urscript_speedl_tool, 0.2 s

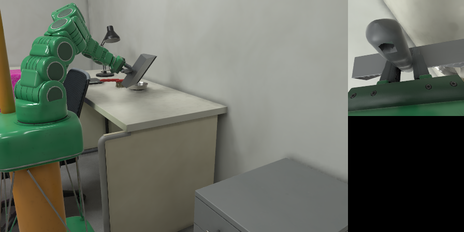R -267 267 1812, 78 48 40, -57 80 15, 26. Camera 1188, 0 30 96, 100 -1 0

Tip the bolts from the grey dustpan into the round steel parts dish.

speedl(in_tool([-0.039, -0.076, 0.020, -0.21, -0.02, -0.26]), a=5)
rq_move(255)
